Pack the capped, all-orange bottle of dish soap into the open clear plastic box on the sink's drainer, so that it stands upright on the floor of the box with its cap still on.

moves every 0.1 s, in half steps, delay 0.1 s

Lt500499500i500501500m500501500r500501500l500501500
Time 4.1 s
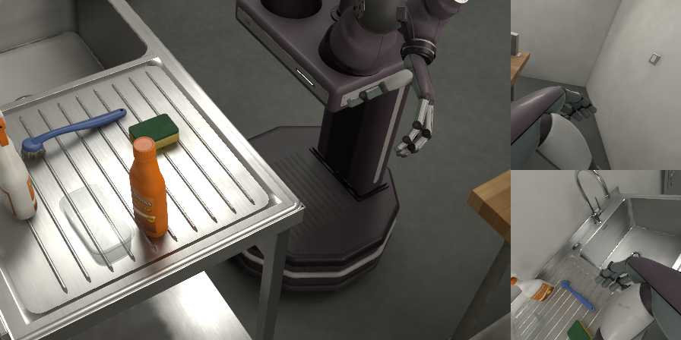C548 R462690562494552415415542532114t515476637i521609641m504609641r487610636l472611618e552632667 L570712474431555452441497581114t515524637i521391641m504391641r487390636l472389618e591631595

L486500493500504500500t500496502i500505500m500505500r500505500l500504502
L464502481500512500500
L439504463500522500500t500493502i500505500m500505500r500505500l500506502
L422504448498532501500i500505500m500505500r500505500
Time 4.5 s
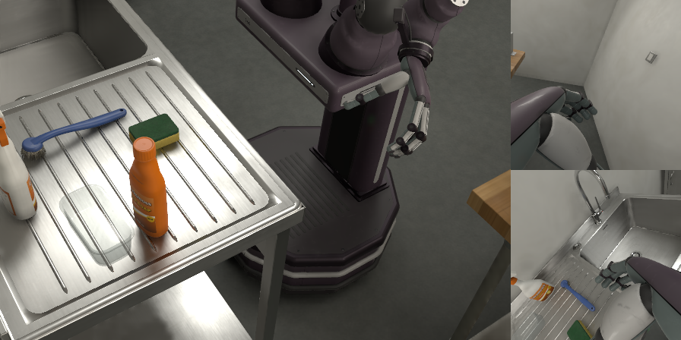C548 R462690562494552415415542532114t515476637i521609641m504609641r487610636l472611618e552632667 L566713472429555455444497583111t515521639i521395641m504395640r487395636l472393620e591630593

L414502440498540501500t500494502i500503500m500501500
L415502438498544501500t500482504i500509501m500504500r500503500
L421502440498544501500t500497501i500503500m500502500
L426500442498544501500t500488503i500509501m500506500
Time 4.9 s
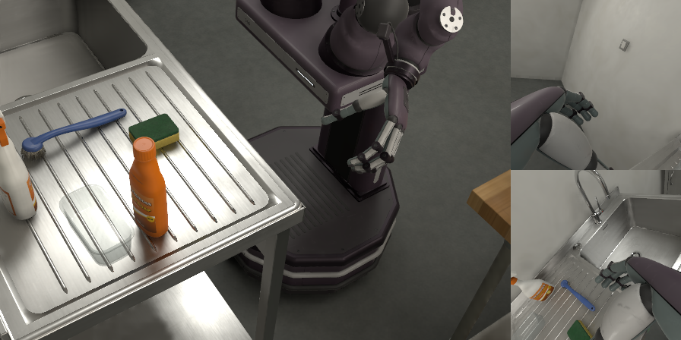C548 R462690562494552415415542532114t515476637i521609641m504609641r487610636l472611618e552632667 L552713463421554472465497594091t515507643i521403641m504399640r488399636l472397621e596629575

L430500442498544501500t500507498i500499500m500502500
L431500444498546501500t500508497i500496499m500499500
L432500446498546501500i500494499
R499498503 L435500447498544501500
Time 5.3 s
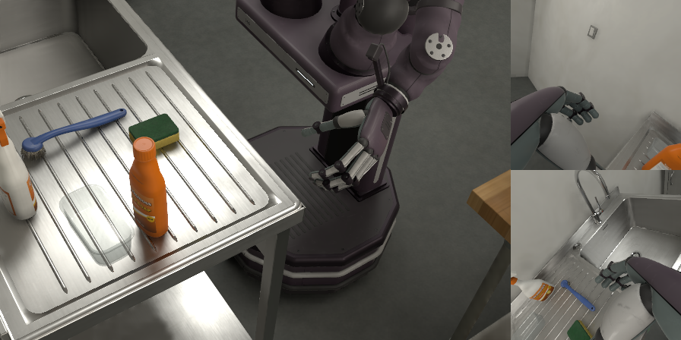C548 R462690562494552415415542532114t515476637i521609641m504609641r487610636l472611618e552632667 L539714454416554495492498600096t515512641i521402641m504401640r488399636l472397621e599631555

L435498447498544501500
L433500450498544501500
L432500451498544501500
L429500449498544501500
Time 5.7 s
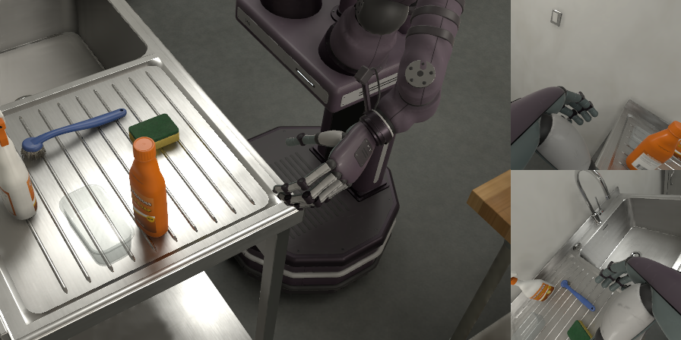C548 R462690562494552415415542532114t515476637i521609641m504609641r487610636l472611618e552632667 L528714446417554518520498598100t515516639i521400640m504400640r488399636l472397621e599636537

L425500451499544503500
L423502450499544503500
L417502452498544501500
L411502453498544501500
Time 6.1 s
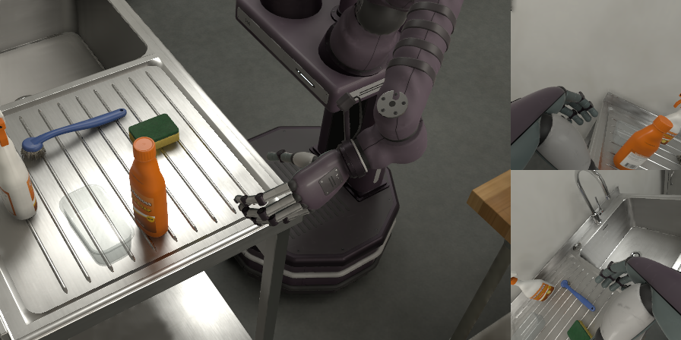C548 R462690562494552415415542532114t515476637i521609641m504609641r487610636l472611618e552632667 L515715438425553539546499589101t515516639i521400640m504400640r488399636l472397621e595646519

L402506457498544501500
L391510461498542501500
L390516475498534501500
L394518495498524501500
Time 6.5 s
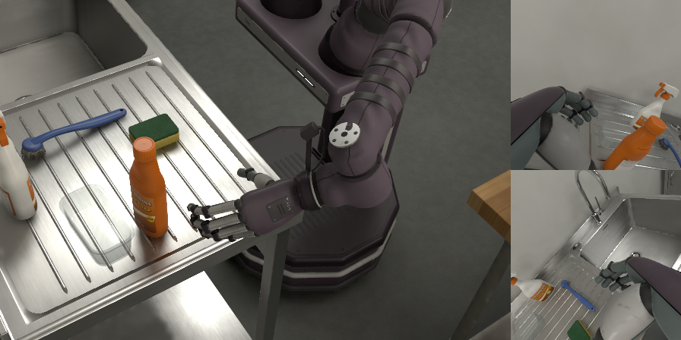C548 R462690562494552415415542532114t515476637i521609641m504609641r487610636l472611618e552632667 L498716431438553558568499574101t515516639i521400640m504400640r488399636l472397621e584663501

L412518513
L432516529
L457512527
L477506518
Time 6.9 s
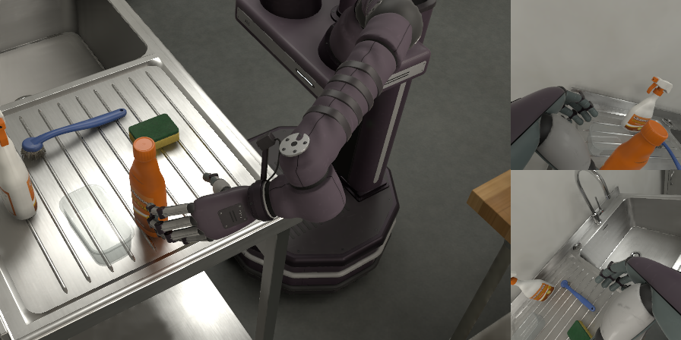C548 R462690562494552415415542532114t515476637i521609641m504609641r487610636l472611618e552632667 L484720434443553562573500568101t515516639i521400640m504400640r488399636l472397621e573673496

hold
hold
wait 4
L502496506
L502494506500502500500
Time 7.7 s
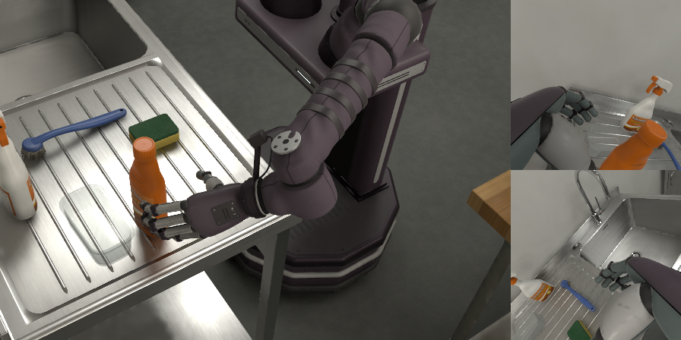C548 R462690562494552415415542532114t515476637i521609641m504609641r487610636l472611618e552632667 L482721435442553562573500568101t515516639i521400640m504400640r488399636l472397621e572672496

hold
L502496504
hold
hold
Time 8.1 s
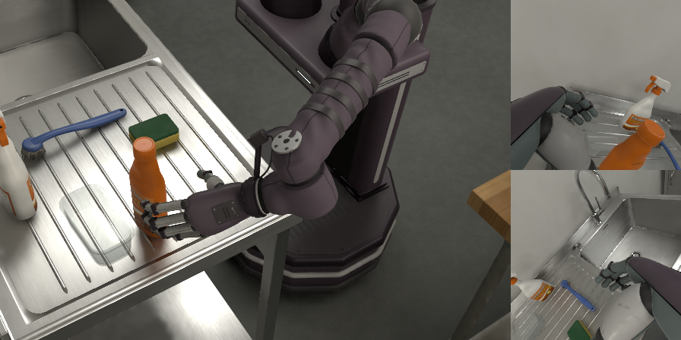C548 R462690562494552415415542532114t515476637i521609641m504609641r487610636l472611618e552632667 L482720435443553562574500568101t515516639i521400640m504400640r488399636l472397621e572672496

L489508515t500494500i500505500m500505500r500505500l500505500
L477522529497498499500
L463534546497498497500t500494500i500505500m500505500r500505500l500504500
L455540553t500495500i500505500m500505500r500505500l500504500
L454544556497500497500t500495500i500505500m500505500r500505500l500504500
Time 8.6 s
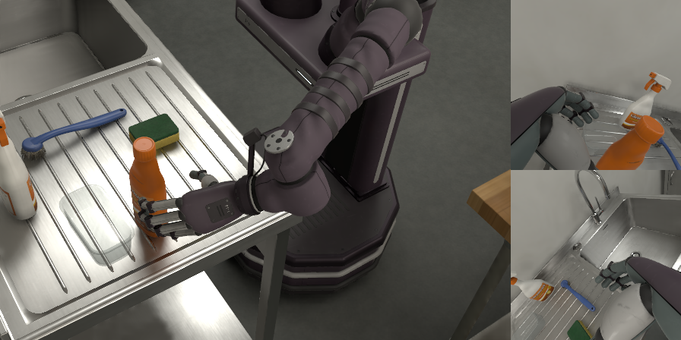C548 R462690562494552415415542532114t515476637i521609641m504609641r487610636l472611618e552632667 L479724439443554562573500568090t515510640i521405640m504405640r488404636l472402621e572670497

L455544553497500497500t500495500i500505500m500505500r500505500l500504500
L459538547t500495500i500505500m500505500r500505500l500504500
L465532541t500495500i500505500m500505500r500505500l500504500
L473524533t500495500i500505500m500505500r500505500l500504500
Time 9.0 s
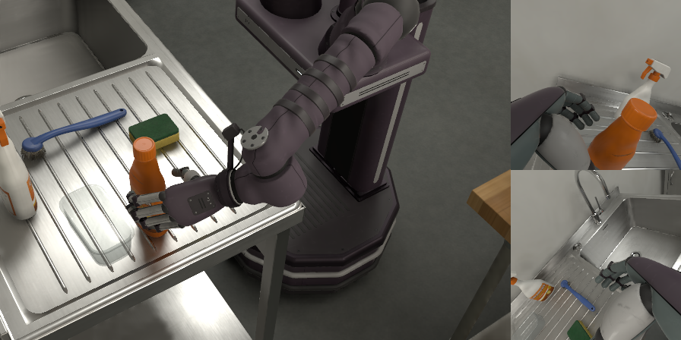C548 R462690562494552415415542532114t515476637i521609641m504609641r487610636l472611618e552632667 L471732447443556561573500568077t515503640i521411640m504411640r488410636l472407621e570668499

L478518526t500496500i500505500m500505500r500505500l500504500
L488510518t500496500i500505500m500505500r500505500l500504500
Li500505500m500505500r500505500l500504500
Lt500497500i500505500m500505500r500505500l500504500
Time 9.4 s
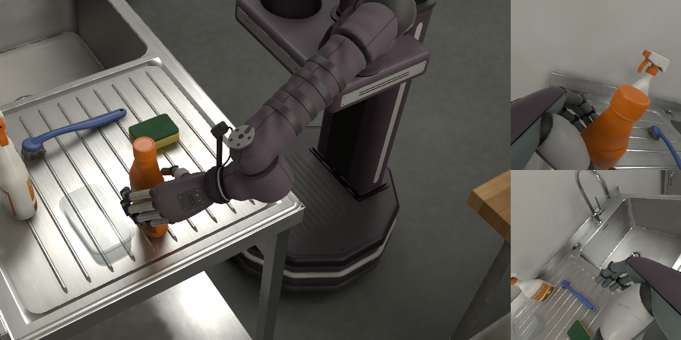C548 R462690562494552415415542532114t515476637i521609641m504609641r487610636l472611618e552632667 L467736452443556560573500568066t515498640i521418640m504417641r488417636l472412621e569668499

Li500505500m500505500r500505500l500504500
Lt500503500i500505500m500505500r500505500l500504500
Li500505500m500505500r500505500l500504500
Li500505500m500505500r500505500l500504500
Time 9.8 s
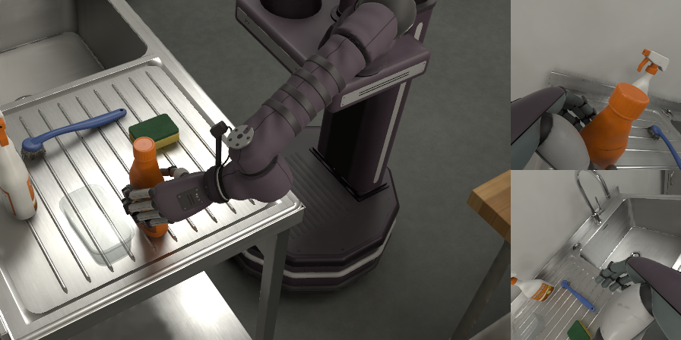C548 R462690562494552415415542532114t515476637i521609641m504609641r487610636l472611618e552632667 L467736452443556560573500568057t515497640i521425640m504424641r488424636l472418621e569668499

Li500505500m500505500r500505500l500505500
Li500505500m500505500r500505500l500505500
Li500505500m499500500r500505500l500505500
Li500505500m500499500r500505500l500505500
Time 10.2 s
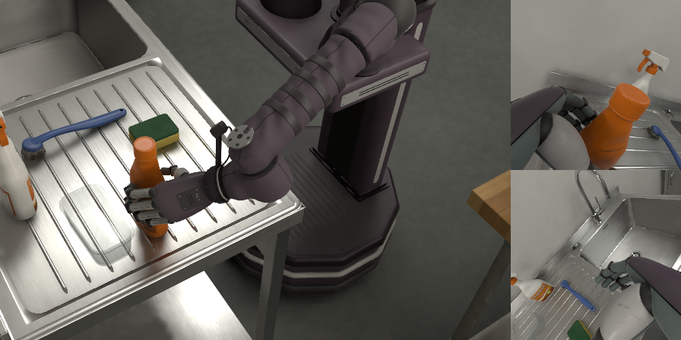C548 R462690562494552415415542532114t515476637i521609641m504609641r487610636l472611618e552632667 L467736452443556560573500568054t515499640i521430641m504429641r488429636l472423621e569668499

Lt500499500i500501500m500501500r500505500l500508500
Lt500492500i500503499m500504499l500507500
Lt501482499i500507497m500507498r500502499l500505500
Lt501472497i499513496m500509498r500504499l500504500
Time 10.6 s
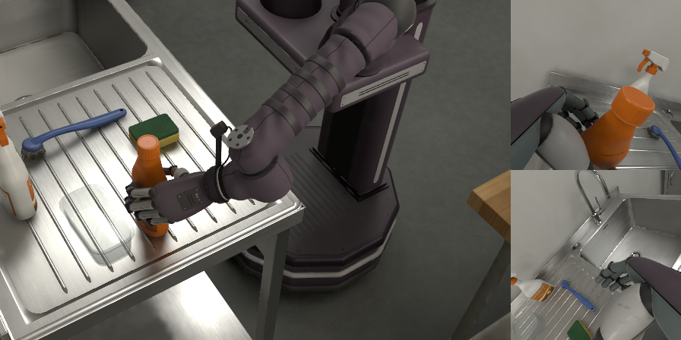C548 R462690562494552415415542532114t515476637i521609641m504609641r487610636l472611618e552632667 L467736452443556560573500568050t515497640i521433640m504431640r488434636l472431621e569668499

Lt501474497i499514496m500508498
Lt500473495i499518495m500511497l500505500
Li499519495m500512497r501505498l500504500
Lm501511497r501505498
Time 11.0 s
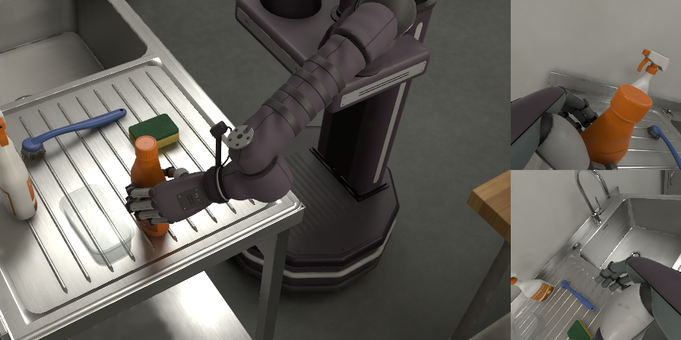C548 R462690562494552415415542532114t515476637i521609641m504609641r487610636l472611618e552632667 L467736452443556560573500568043t516492640i521434640m504433640r487434636l472436621e569668499

hold
hold
L499494503
L499480503
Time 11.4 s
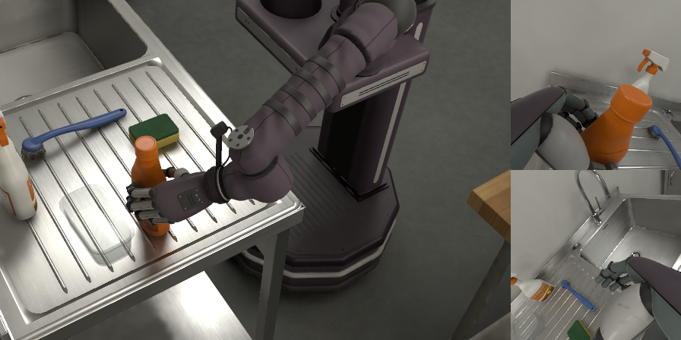C548 R462690562494552415415542532114t515476637i521609641m504609641r487610636l472611618e552632667 L467736452443556560573500568043t516492640i521434641m504434641r488435636l472439621e569668499

L497462503
L496438502
L491420499500498500500
L477404492498494501500
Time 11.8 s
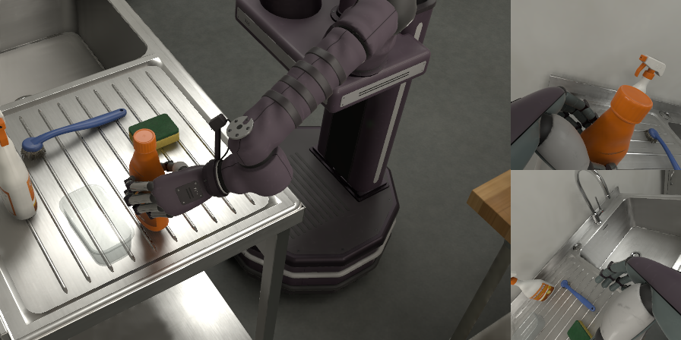C548 R462690562494552415415542532114t515476637i521609641m504609641r487610636l472611618e552632667 L466730452443556560573500568043t515492640i520435641m504434641r488435636l472439621e569666500

L460400487500492500500
L439414478500492500500
L424440473500492500500
L419472471500492500500
